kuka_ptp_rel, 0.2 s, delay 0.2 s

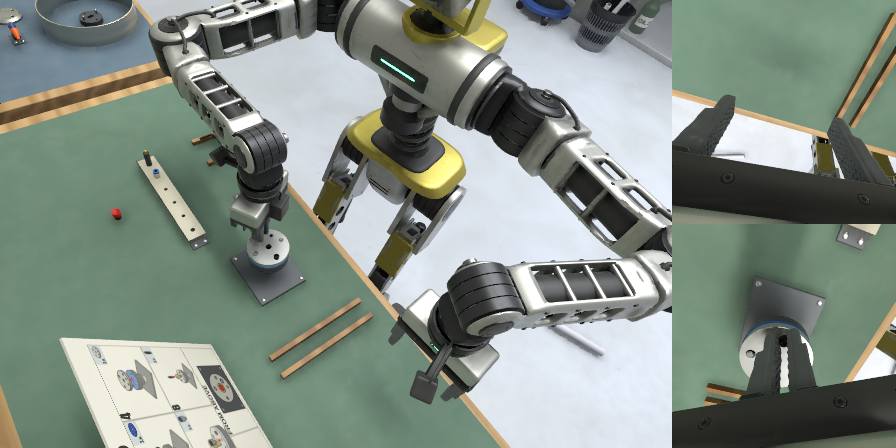R joints 83 19 -84 99 -96 95 -30, 407 -20 103, 0 0 -100, -94 -34 0, 9. L joints 101 67 -93 104 -84 96 -148, 422 331 172, 0 0 -100, -10 -100 0, 90. Torso joints 430. Base. Camera 699 309 756, -50 -31 -81, -67 73 14

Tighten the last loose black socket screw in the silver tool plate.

R: PTP_REL {A1 -0.59, A2 -0.32, A3 0.68, A4 -0.24, A5 -0.47, A6 0.94, A7 22.60}
R: GRIP(0.0)
